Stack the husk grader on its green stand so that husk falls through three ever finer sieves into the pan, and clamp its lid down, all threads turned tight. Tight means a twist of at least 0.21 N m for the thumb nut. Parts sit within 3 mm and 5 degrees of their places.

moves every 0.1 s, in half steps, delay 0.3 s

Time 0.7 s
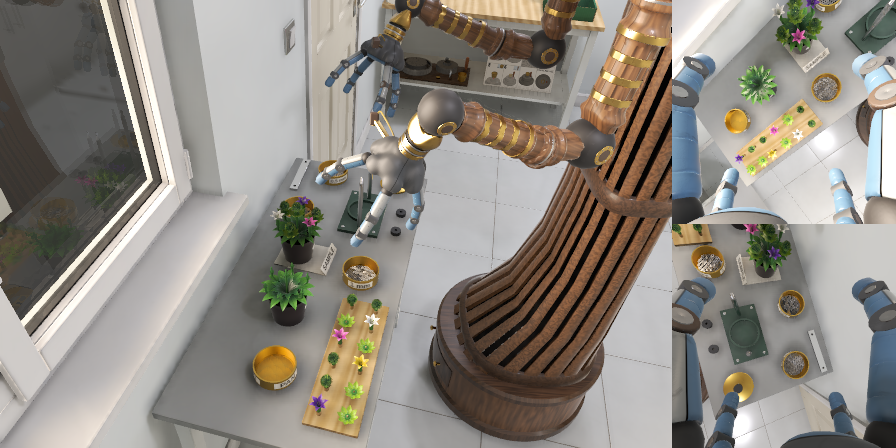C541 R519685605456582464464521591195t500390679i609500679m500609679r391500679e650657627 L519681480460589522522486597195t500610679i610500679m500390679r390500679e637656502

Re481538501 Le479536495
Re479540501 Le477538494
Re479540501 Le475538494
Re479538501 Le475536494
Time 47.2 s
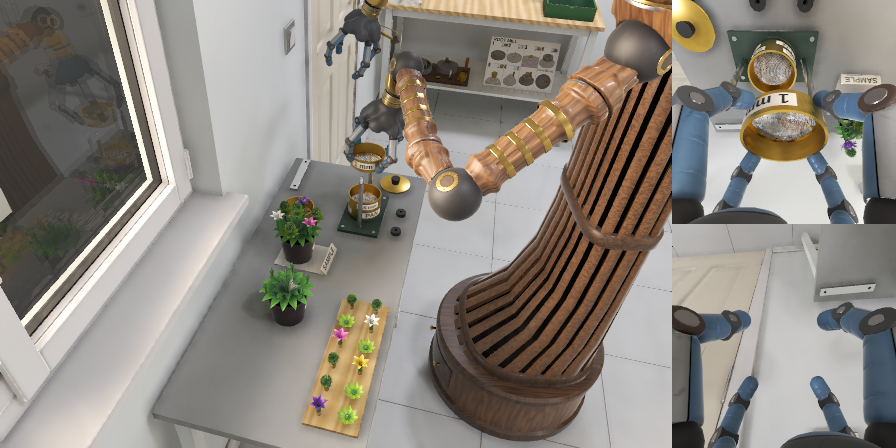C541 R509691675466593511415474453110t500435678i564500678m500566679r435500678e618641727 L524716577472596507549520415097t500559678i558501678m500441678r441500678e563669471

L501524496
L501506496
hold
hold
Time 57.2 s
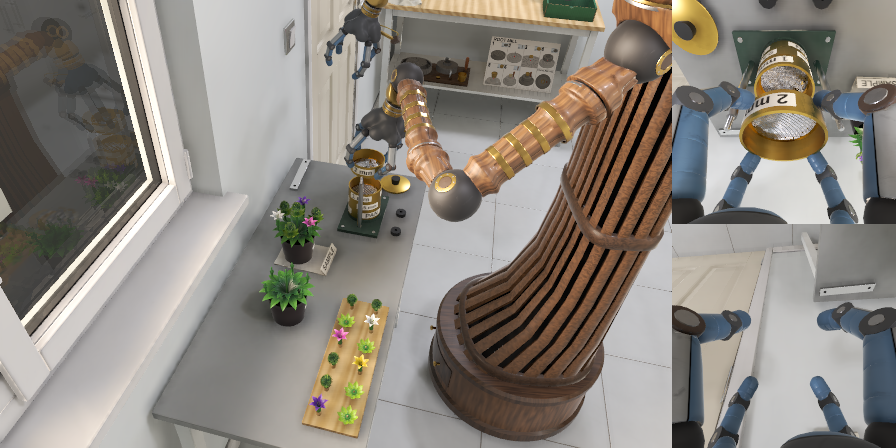C541 R509691675466593511415474453111t500435678i564500678m500566679r435500678e618641727 L525724581470595508548522415098t500559678i559500678m500441679r442500679e564672474

L502548499500500500500e508510502
L501534496
L503522497
L502516499
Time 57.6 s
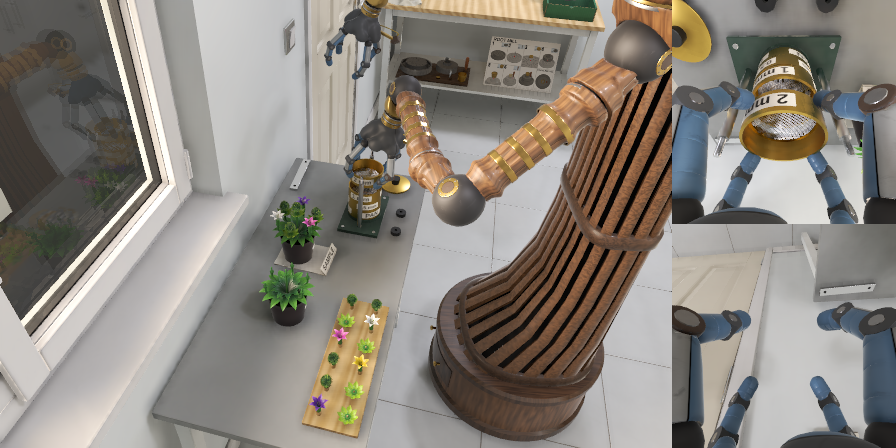C541 R509691675466593511415474453111t500435678i564500678m500566679r435500678e618641727 L524735581470595507548522415098t500559678i559500678m500441679r442500679e567675474

L502514499
hold
hold
Lt500489498i483500496m501517496
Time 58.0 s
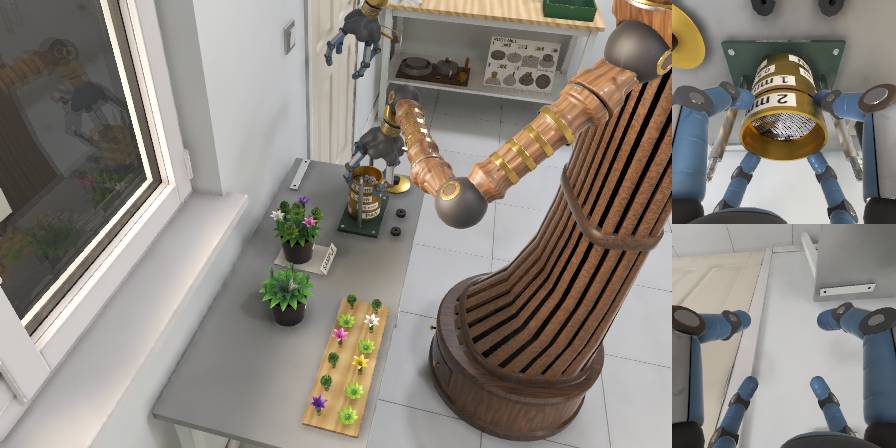C541 R509691675466593511415474453111t500435678i564500678m500566679r435500678e618641727 L524740581470595507548522415098t500559678i559500678m500441679r442500679e568677474

hold
Rt500499501i501500501r499500501
Rt500493502i513500502m500506501r487500502
Rt500482504i538500501m500521503r465500502
Rt500468502i555500493m500535501r445500494
Rt500464498i555500484m500535498r444500484
Rt500478497i537500483m500523497r463500484
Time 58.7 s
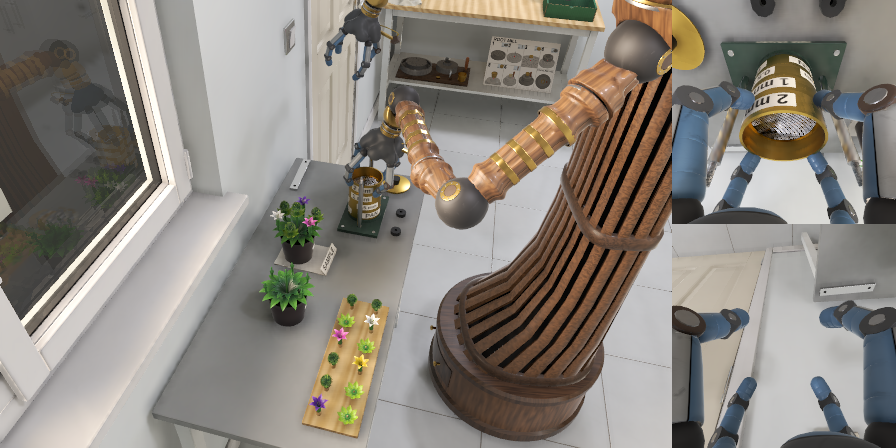C541 R509691675466593511415474453128t500426681i581500681m500574681r420500681e618641727 L525740581470595507548522415098t500559678i559500678m500441678r442500679e568677474

Rt500488497i520500488r483500490
Rt500494499i512500492r487500490
Rt500497499i508500494
Rt500508500i505500495m500498500r493500494 L500500498t500492498i487500497m501512497r512500497
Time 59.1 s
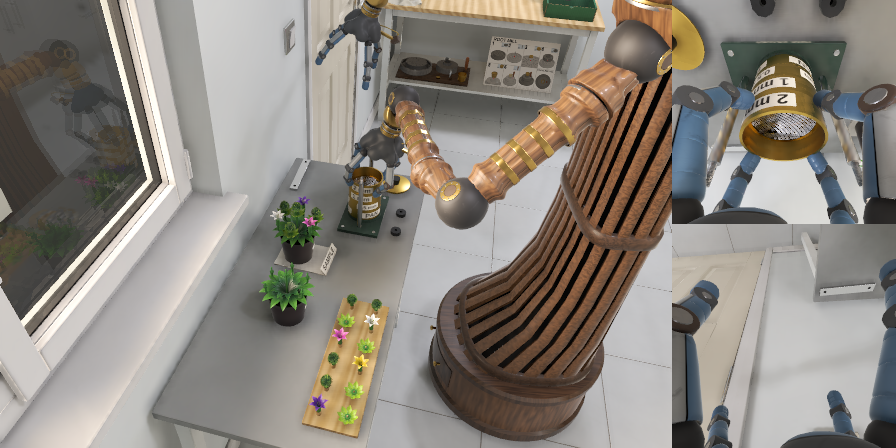C541 R509691675466593511415474453195t500392680i637500665m500609679r364500666e618641727 L525740581470595507548522415098t500559678i559500678m500441678r442500679e568677474

Rt500514500i503500497m500492500 L500498498t500497499i496500499m500504499r504500499
Rt500512500m500489500 Lt500501500i501500500m500499500r499500500
Rt500508499m500490499 Lt500501500i501500500m500499500r499500500
Rt500497500i500500501m500499500 L502492499t500502500i501500500m500498500r498500500
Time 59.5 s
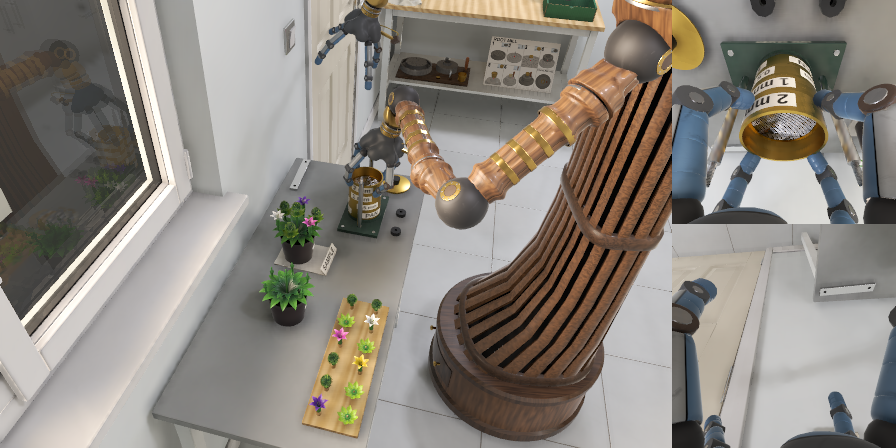C541 R509691675466593511415474453188t500398679i645500658m500606680r355500658e618641727 L524740581470595507548521415099t500559678i560500678m500441678r442500678e568677474

Rt500502502i496500504m500493502r502500502 L504470499t500502500i502500500m500498500r498500500
Rt500499500i499500501m500498500r499500499 L506442501t500498500i498500500m500502500r503500500
Rt500503499m500498499r499500499 L510420511t500493500i490500499m500510499r510500499e472472513
Rt500501499m500500499r499500499 L520410526t500488498i483500497m500517497r517500497e464468526
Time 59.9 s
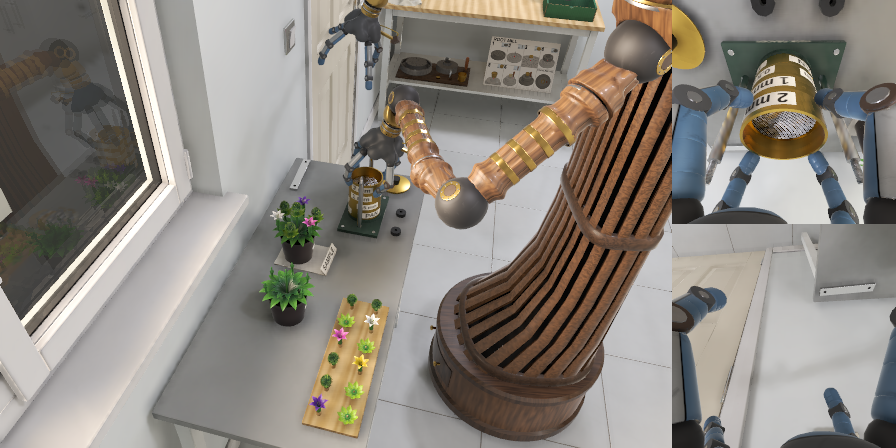C541 R509691675466593511415474453176t500402680i646500658m500597680r355500658e618641727 L525737581470595507548522415103t500562678i562500678m500439678r439500679e568676474

Rt500508501i499500500m500490501r502500502 L534416544500508500500t500498500i498500500m500502500r502500500
Rt500501500i503500498m500498500r499500499 L546434561499516498500t500497501i499500502m500501502r502500502
Ri505500496m500503499r498500498 L553460574499520498500t500493501i499500502m500501502r501500502
Ri505500496 L560482581500522498500t500490501i492500501e476488570
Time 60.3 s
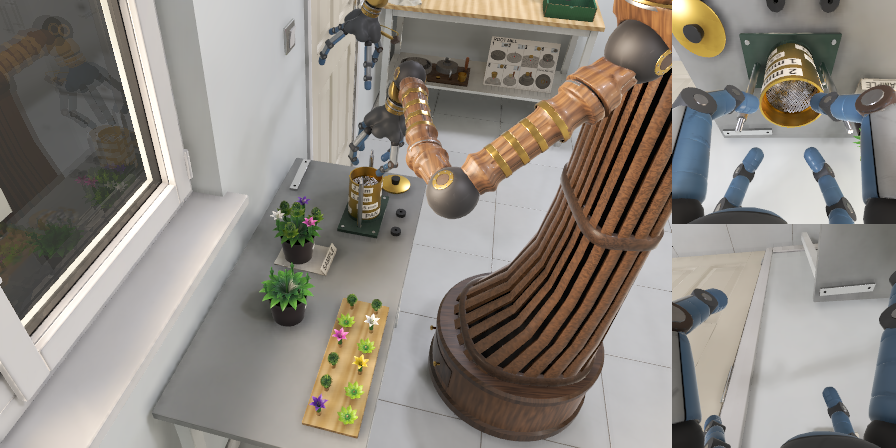C541 R509691675466593511415474453166t500407679i642500661m500592680r356500660e618641727 L529719587470595509546522414083t500553677i550500677m500450677r451500677e562670479

Ri503500497r497500497 L562506582500524498500t500495500i495500500m500505500r505500500e483494568
Rm500501500 L558526579500524500500t500497500i495500500m500505500r504500500
L551550569500524500500t500496499i495500499m500505499r505500499
Ri503500497r496500496 L543570556500526498500t500491497i488500496m500511496r511500496
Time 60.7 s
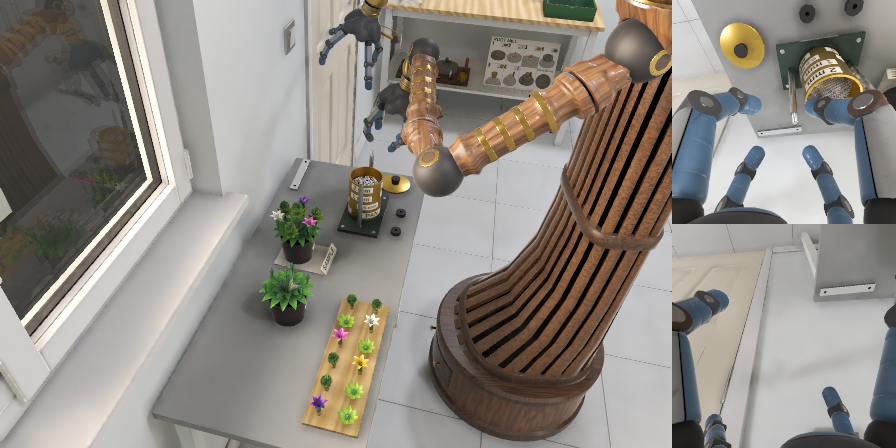C541 R509691675466593511415474453169t500406679i645500658m500594679r357500660e618641727 L541715604473596512531520407074t500545679i547500679m500451679r452500679e556668493

L533588539500526498500t500501500i499500500m500501500r501500500e515522520
L523596524500522498500i503500501e517524506
L510598511502520499500e519526497
L506594501502518499500e518526492
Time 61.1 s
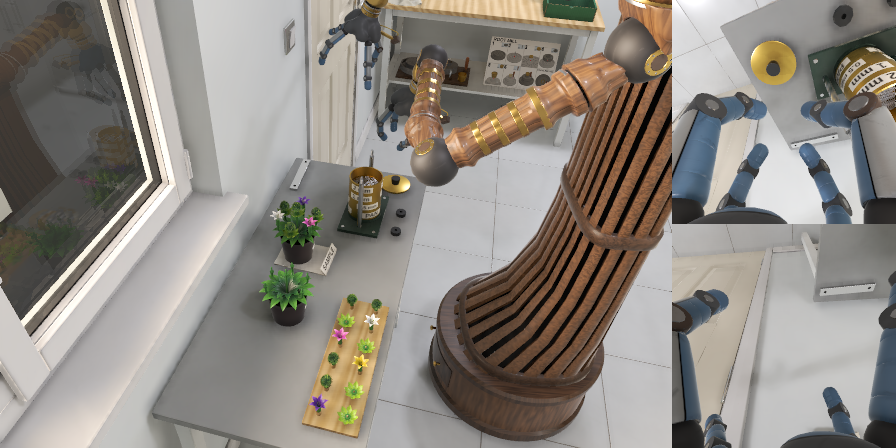C541 R509691675466593511415474453169t500406679i643500660m500595679r356500660e617641727 L550730617477596515514519403061t500540677i539500677m500459677r460500677e558671503

L501574496502512500500e515518491
L501550496502508500500
L503526497
L503508497500502500500
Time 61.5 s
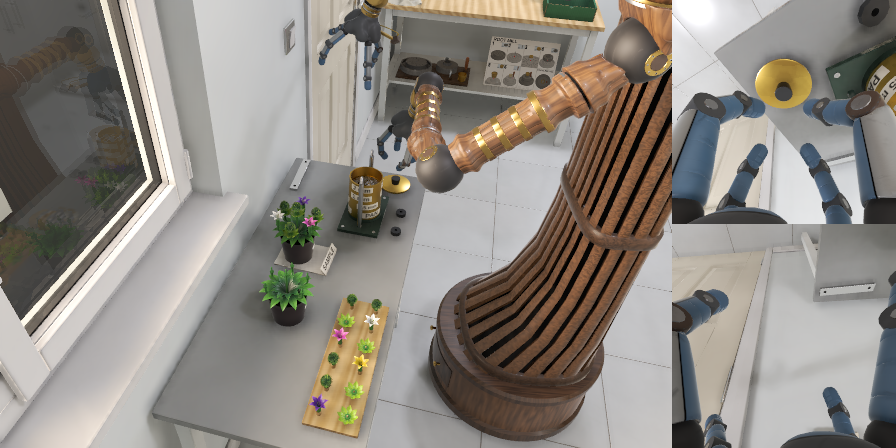C541 R509691675466593511415474453169t500406679i643500660m500595679r356500660e617641727 L552749619480596518501519402069t500545679i544500678m500456679r456500679e562676502

hold
L500498498
hold
hold
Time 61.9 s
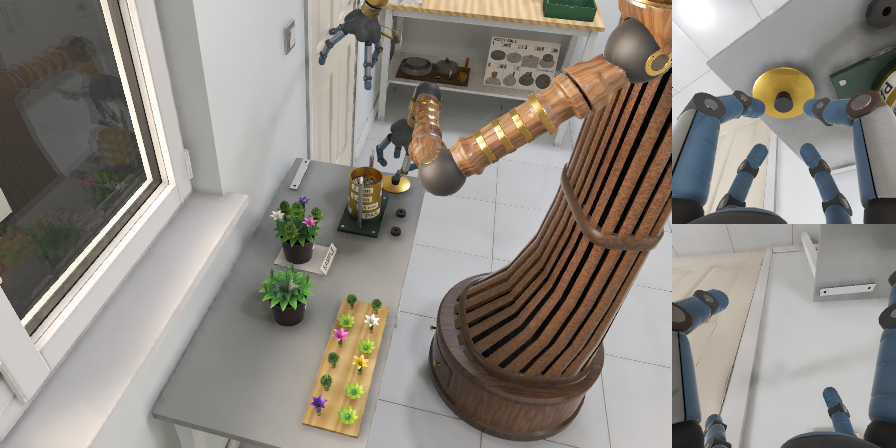C541 R509691675466593511415474453169t500406679i643500660m500595679r356500660e617641727 L552753619480596519499519402069t500545679i544500678m500456679r456500679e562677502

L502518499t500495500i495500500m500505500r505500500
L502536499t500489500i490500500m500511500r511500500
L502538499t500489500i489500500m500512500r511500500
L500530498502500500500t500497499i495500499m500505499r505500499
L502528499t500499500i499500500m500501500r502500500
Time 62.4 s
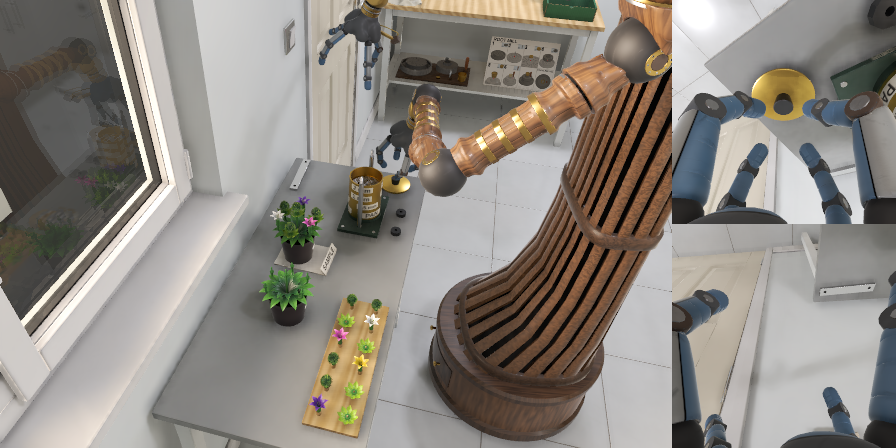C541 R509691675466593511415474453169t500406679i643500660m500595679r356500660e617641727 L552757619480596518499519402059t500539679i540500679m500460679r461500679e564679502

L502524499t500499500i499500500m500501500r502500500
L502518499t500494498i492500497m500508497r508500497
L500514498t500499500i499500500m500501500r501500500
L502510499t500499500i499500500m500502500r502500500
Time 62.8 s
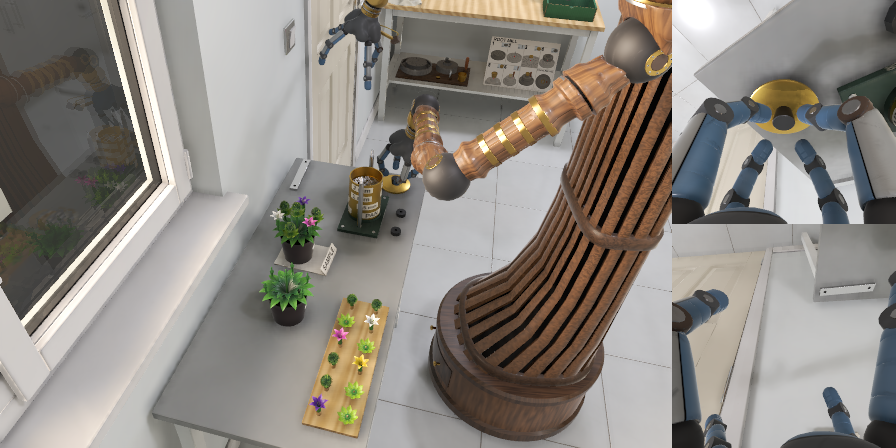C541 R509691675466593511415474453169t500406679i643500660m500595679r356500660e617641727 L552763619480596519499519402048t500534678i534500678m500466679r467500679e566681503

L502508499t500496499i494500498m500506498r507500498
Lt500501500i501500500m499500500r500499500
Lt500497499i495500498m500505498r505500498
L503500497t500501501i502500502m500498502r498500502
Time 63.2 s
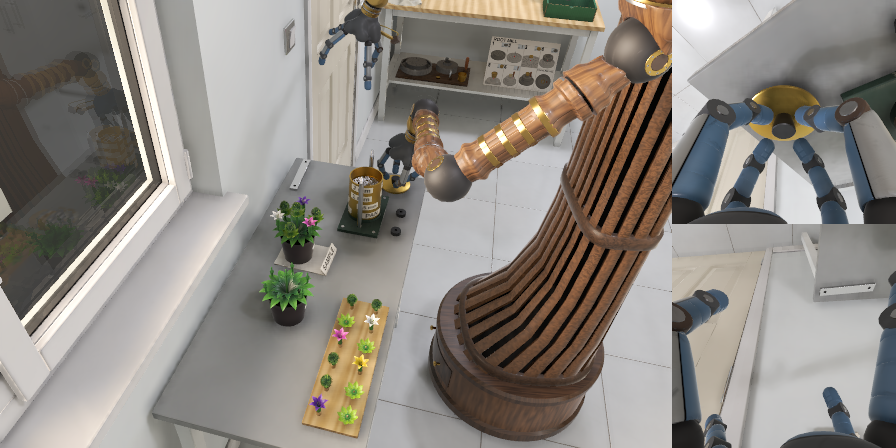C541 R509691675466593511415474453169t500406679i643500660m500595679r356500660e617641727 L552766620480596519499519402042t500532678i531500678m500469678r470500678e566682503

Lt500494501i496500502m500504502r505500502
Lt500491502i493500502m500508502r508500502
Lt500490501i490500501m500511501r511500501
L500498498t500497500i497500500m500502500r502500499
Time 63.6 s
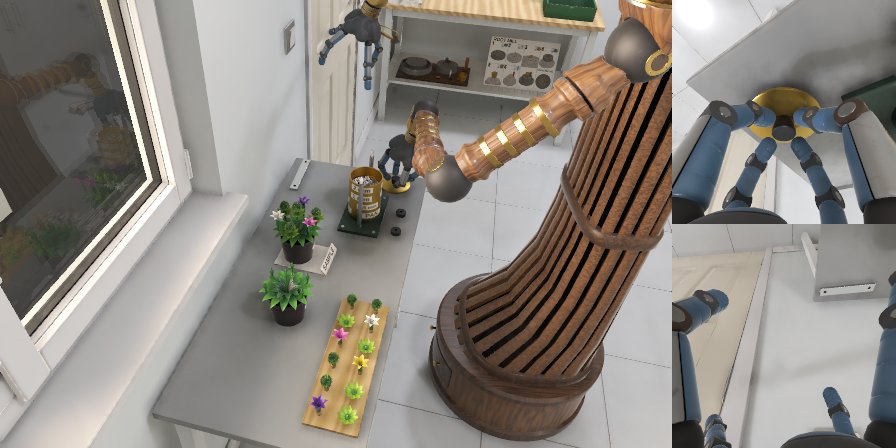C541 R509691675466593511415474453169t500406679i643500660m500595679r356500660e617641727 L552767619480596519499519402037t500529678i529500678m500472678r474500678e567682503

Lt500499497i495500496m500505495r506500495
Lt500494494i489500492m500512491r513500491
Lt500491494i484500490m500516490r517500490
Li485499492m500514492r515499491
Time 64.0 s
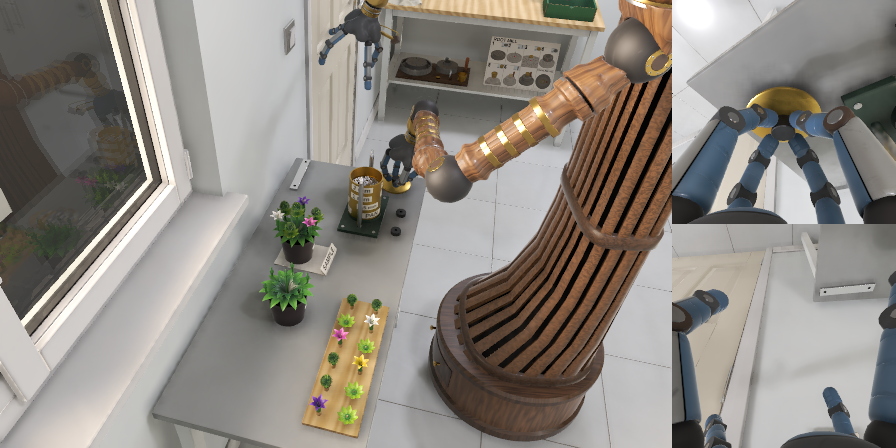C541 R509691675466593511415474453169t500406679i643500660m500595679r356500660e617641727 L552766619480596519499519402026t500523679i524500679m500477679r478500679e567682503

Lm500513493
Lr514499492
hold
hold
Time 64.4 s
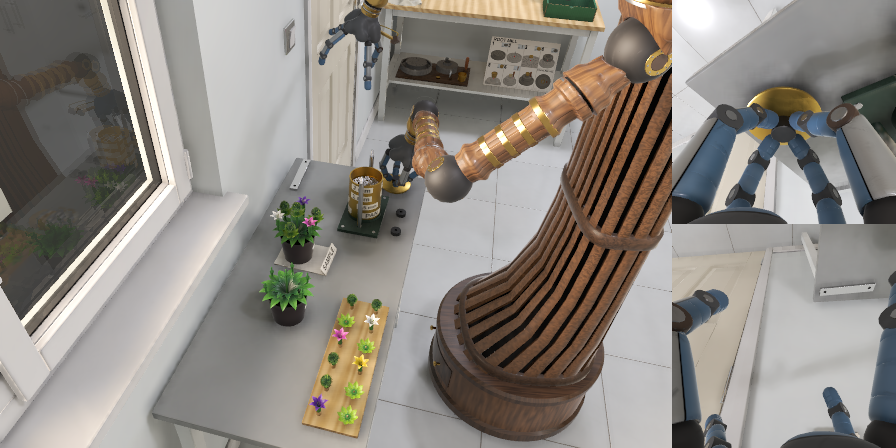C541 R509691675466593511415474453169t500406679i643500660m500595679r356500660e617641727 L552767619480596519499519402024t500523677i523501678m500479677r480500678e567682503

L502470499500498500500e487488503
L502440499500494500500e481480503
L502416500500490498500e480476505
L500404498499486498500e479474509
L500396498498486500500e478472513
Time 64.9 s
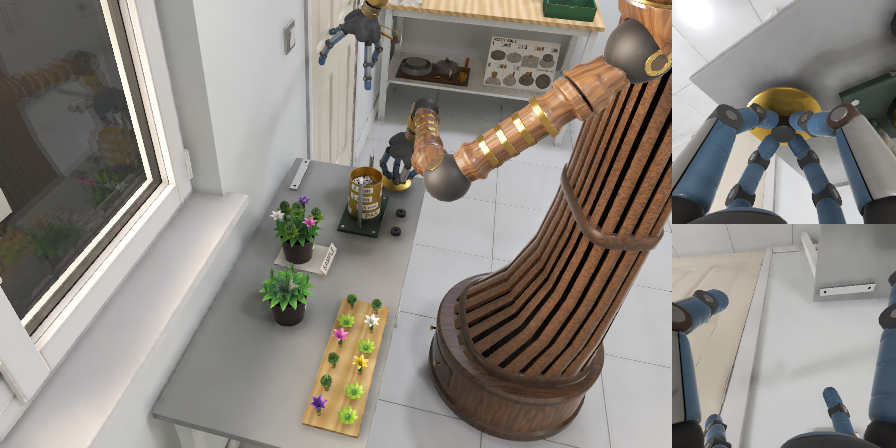C541 R509691675466593511415474453169t500406679i643500660m500595679r356500660e617642727 L552761619480596519501519402024t500523677i523501678m500479677r480500678e565680502

L500396498498486500500e478472515
L499396496499486498500e476470514
L494398490499486498500e474468512
L487400480498486500500e476466504
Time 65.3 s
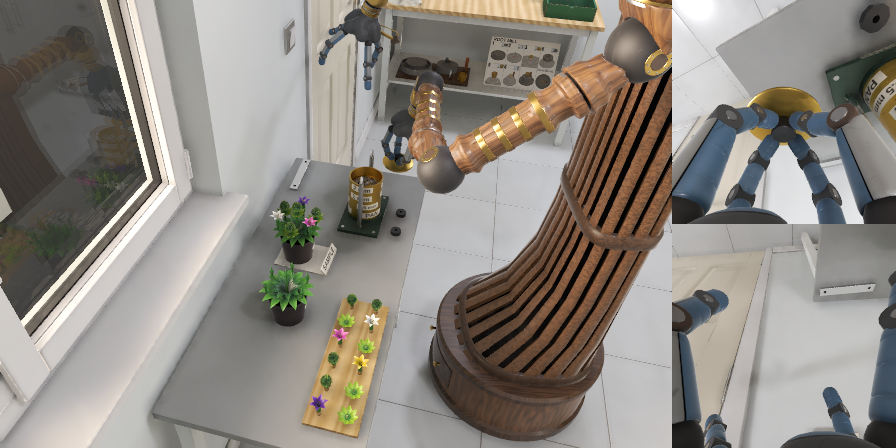C541 R509691675466593511415474453169t500406679i643500660m500595679r356500660e617641727 L552739619479597516512519402024t500522677i523501678m500479677r480500678e561675504

L478408465498484500500e479468493
L465422450499482498500i485500492r514500493e484474475
L457440435499480498500e489480462
L447464425499482498500e497486448
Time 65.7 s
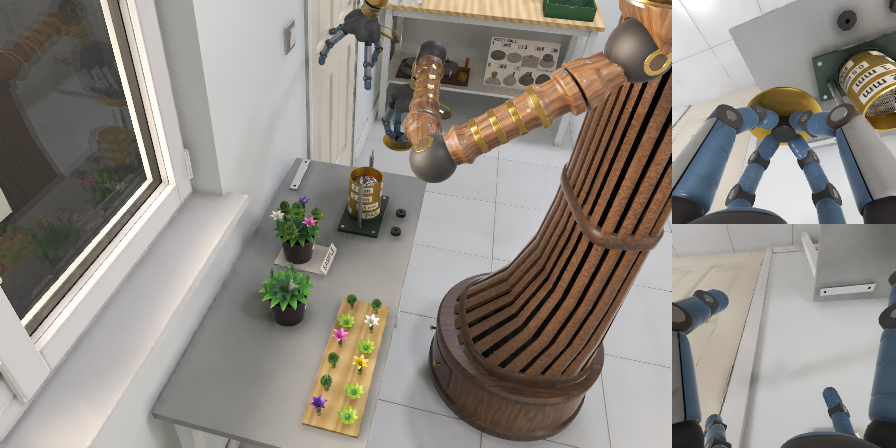C541 R509691675466593511415474453169t500406679i643500660m500595679r356500660e617641727 L549718615479597513523518404024t500522677i523501678m500479677r480500678e556668503

L443484417499484498500e505494439
L441498415499486498500e511498435
L445508418498488500500e514500437
L449520425498486500500e517504442
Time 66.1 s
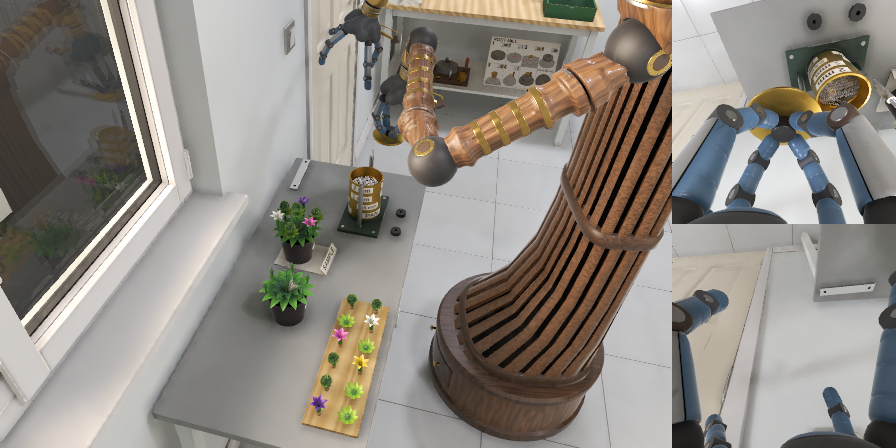C541 R509691675466593511415474453169t500406679i643500660m500595679r356500660e617641727 L537710600479597509535517408024t500523677i523501678m500479677r480501678e555666492

L457530435499484498500
L474534456499486498500
L489532479498490500500
L498518493t500491495i484500491m500512494
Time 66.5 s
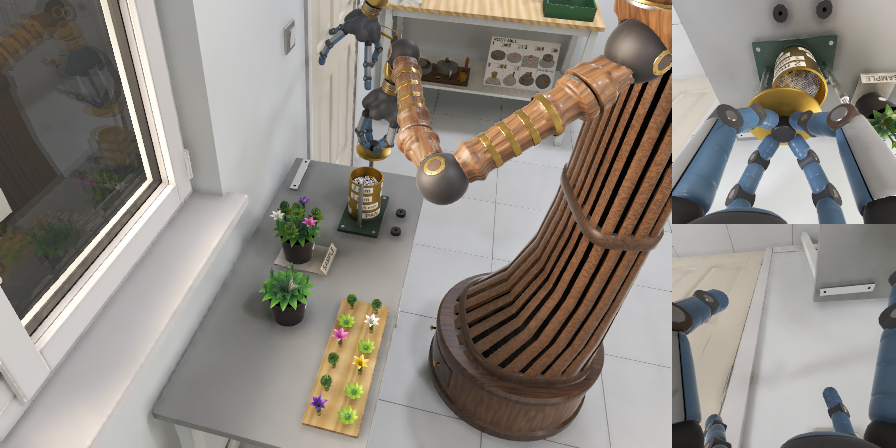C541 R509691675466593511415474453169t500406679i643500660m500595679r356500660e618641727 L526714584480598507545515412024t500523677i523501678m500479677r480501678e559667479

L500504498500498502500
hold
hold
L503518497
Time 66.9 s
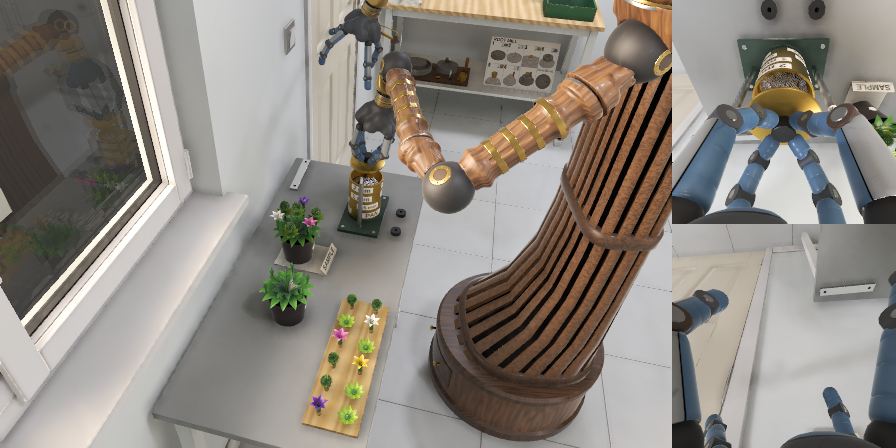C541 R509691675466593511415474453169t500406679i643500660m500595679r356500660e618641727 L524719581480598505549514414024t500522677i523501678m500479677r479501678e561669478

L503540497500500502500
L502544499
L502534499
L502524499
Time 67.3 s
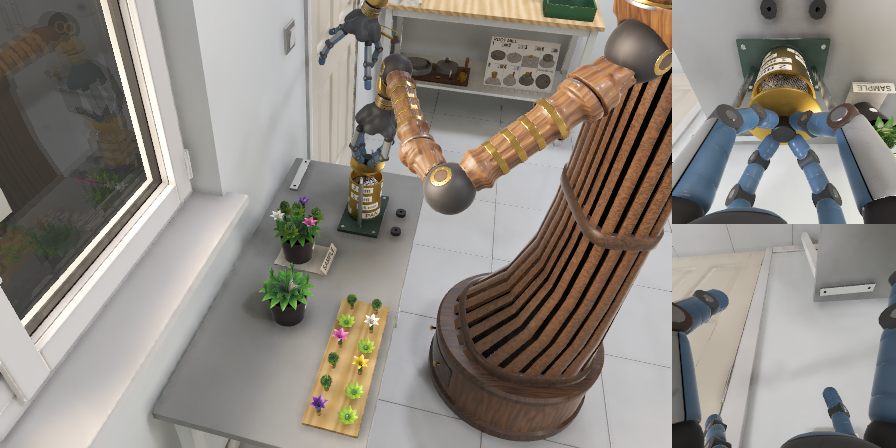C541 R509691675466593511415474453169t500406679i643500660m500595679r356500660e618641727 L524724581479598505549515414024t500522677i523501677m500479677r479500678e563671477

L503516497
L503512497e500500498
L502512499
hold
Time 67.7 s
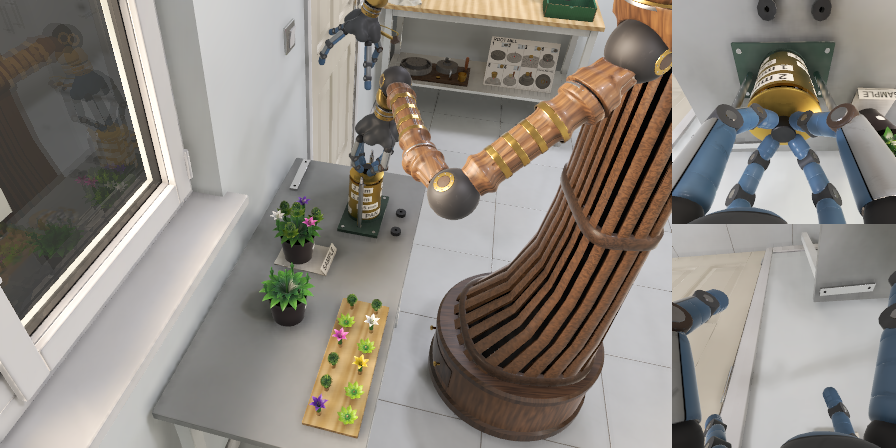C541 R509691675466593511415474453169t500406679i643500660m500595679r356500660e618641727 L524730581479598505549515414024t500522677i523501677m500479677r479500678e565674477

hold
hold
L503500497t500493497i488500494m500509496r510500495
Lt500498499i496500498m500503499r504500499
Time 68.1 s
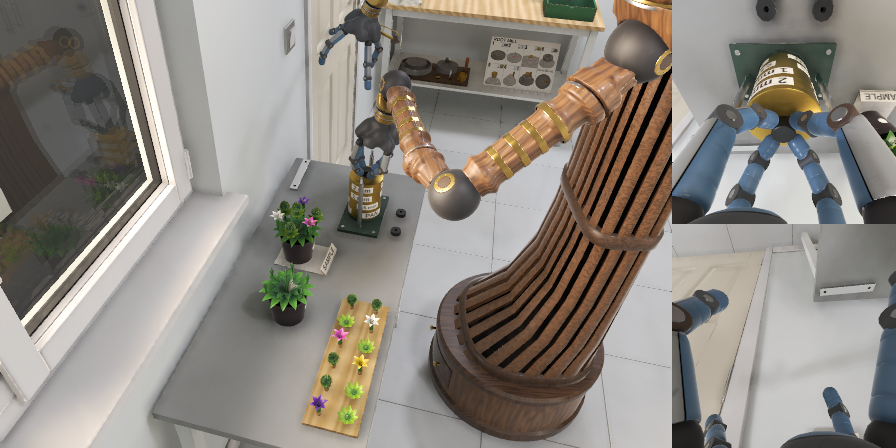C541 R509691675466593511415474453169t500406679i643500660m500595679r356500660e618641727 L524732581479598505549515414024t500522677i523501677m500479677r479501678e565674477

Lt500501500i501500500m500499500r499500500
Lt500501500i501500500r499500500
Lt500502500i501500500m500499500r498500500
Li501500500m500499500
Lt500502500i501500500
Li502501500m500499499r500500499
R501500494 L500494498t500503500i503501500m500498499r498500499
R495518480499506498500e474504487 L501472494t500507501i507500500m500495500r493500500
R486538465498514493500 L503446488i505499501m500494501r492500501
R478554449498518491500 L504428470502498500500t500503501
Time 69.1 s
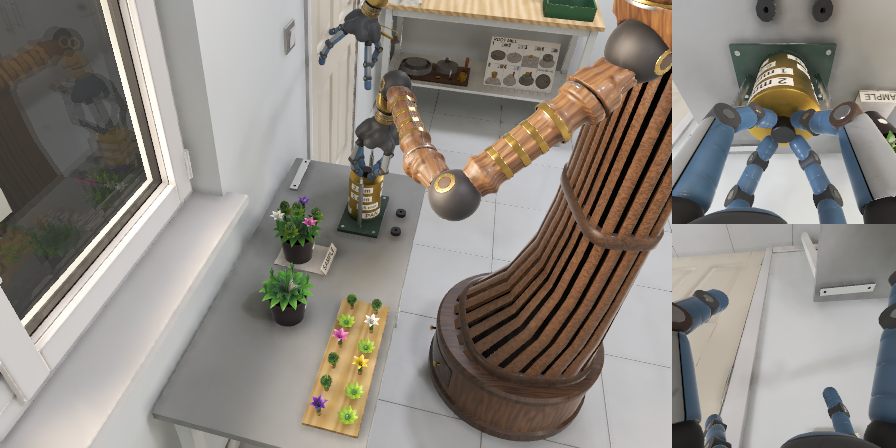C541 R509691675466593511415474453169t500406679i643500660m500595679r356500660e617642727 L524732581479598505549515414030t500525677i526501678m500476677r477500678e565674477

R474566440497520489500 L505422450501496502500m500497501
R474572433495522488500 L507426432501494504500e506476446
R473570435494524490500 L510434420501494504500e502456428
R475570436496524491500 L510444414501494504500e505444417
